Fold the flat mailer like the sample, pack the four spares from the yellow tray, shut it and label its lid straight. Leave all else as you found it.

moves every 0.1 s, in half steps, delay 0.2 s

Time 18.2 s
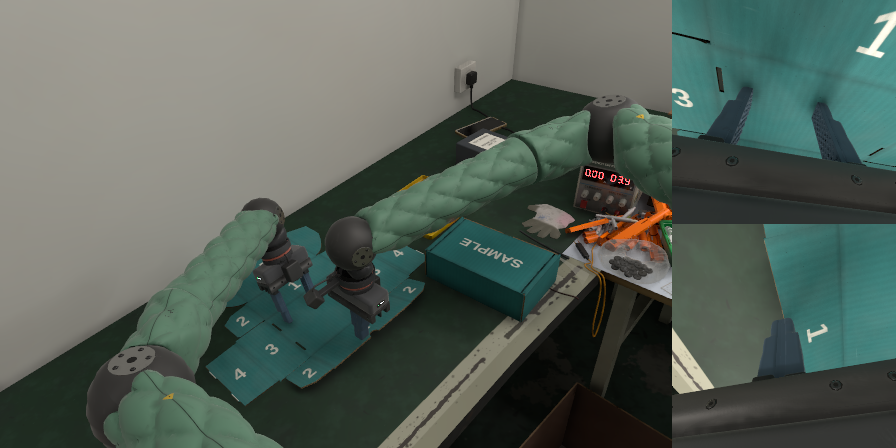C536 R495689419500600500429500571000e611615463 L462699448524594476570500571061e437620339

R500552500506500506500e498524496
R492514507512500511500
R488478509518500517500
R486462513520500521500
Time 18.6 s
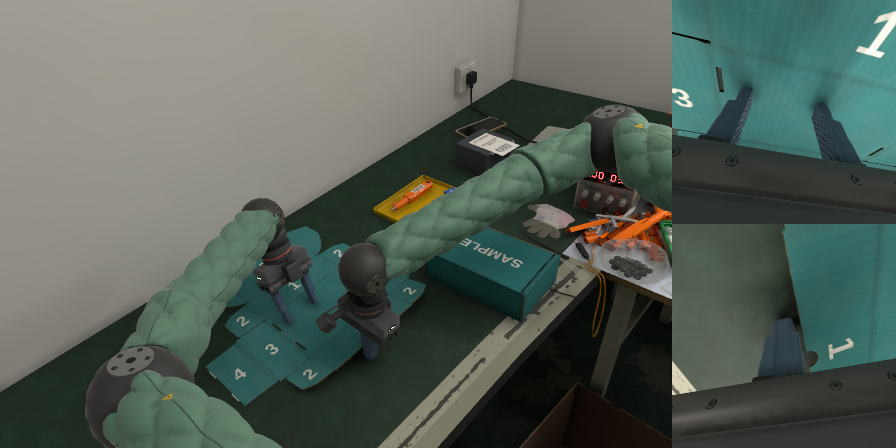C536 R497699418496600504429494571000e613619463 L462699448524594476570500571061e436620339

R481458517522500522500
R473460524522500522500
R465472533516500516500
R458486541512500511500
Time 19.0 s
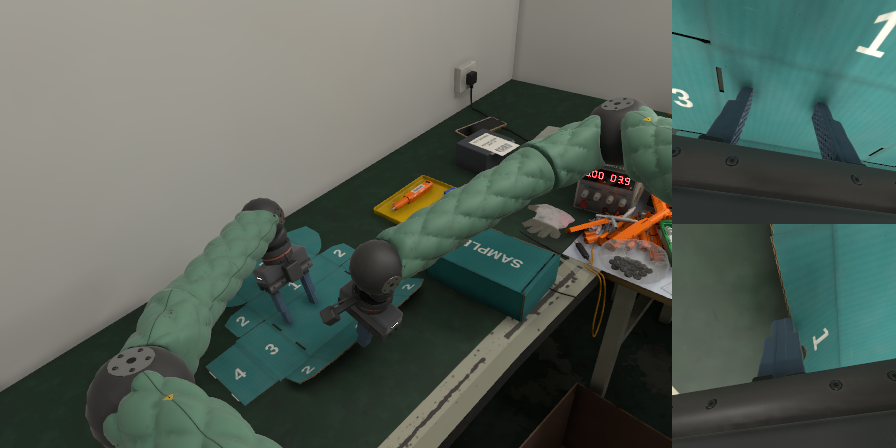C536 R494691421480596520432472568000e616616463 L462699448524594476570500571061e436620339

R459498539510500510500e485496498
R464502535510500510500
R466504531510500510500
R466514531511500509500
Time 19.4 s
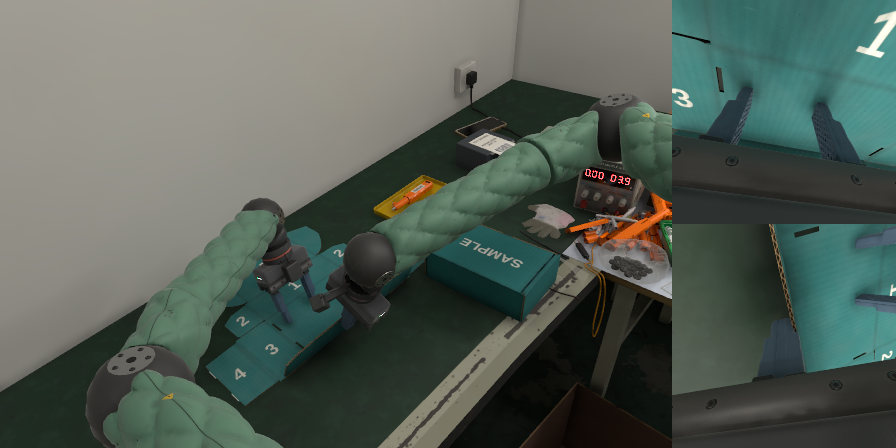C536 R486688428474593526434463566000e614615463 L462699448524594476570500571061e436620339

R469522531509500508500
R471530527508500509500
R478534522508500509500
R482536515508500507500
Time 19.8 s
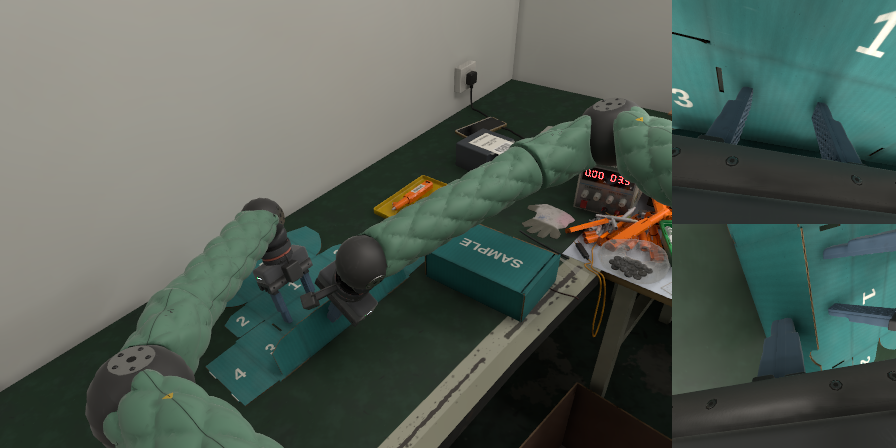C536 R479691436467588534438453562000e611617463 L462699448524594476570500571061e437620339

R490532510
R491532508500500500500
R491532508
R498526503497502498500
